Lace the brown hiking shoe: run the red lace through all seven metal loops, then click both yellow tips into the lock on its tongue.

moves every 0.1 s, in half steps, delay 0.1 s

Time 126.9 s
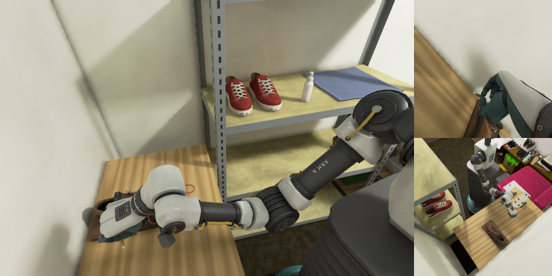C538 R434630313472596509410477463000t517537606i519552608m507544564r490541558l478541552e535630330

R524438402465488488500
R521444413469490490500
R519452429474492492500
R511468459481496495500
R503484489
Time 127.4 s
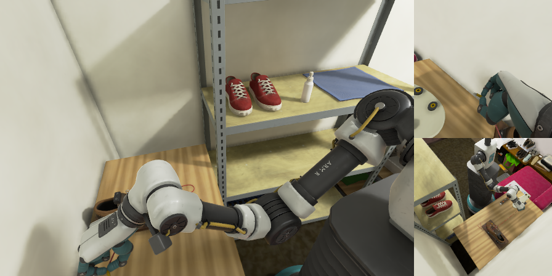C538 R439616289481596481411475462000t517537606i519552608m507544564r490541558l478541552e532623320

R493504532498502501500
R487518565505506504500
R481530597509510507500
R475536615510510508500
R470542627512512509500
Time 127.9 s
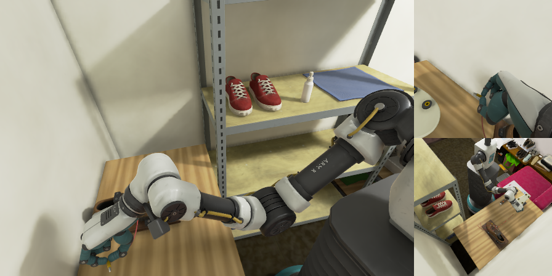C538 R437618298480596479410473465000t517537606i519552608m507544564r490541558l478541552e531625328

R470544631513512511500
R470544631513514511500
R470542631513514511500
R470542631515514510500
R472542630515512510500
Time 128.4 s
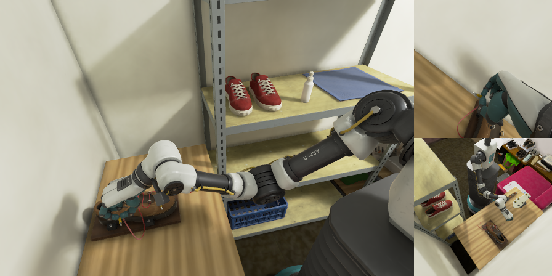C538 R429629331471595492409470471000t517537606i519552608m507544564r490541558l478541552e534629353

R473540627512512509500
R475538624511512510500
R478536620511510510500
R480536616511508510500
R482536603510508508500
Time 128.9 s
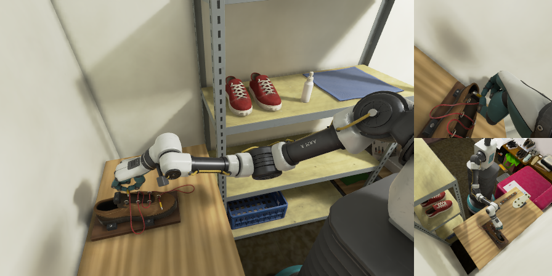C538 R421640362463593505409465477000t517537606i519552608m507544564r490541558l478541552e537626372

R483536586507506508500
R483534558506504506500
R483532533
R482524506501502502500
R482516490
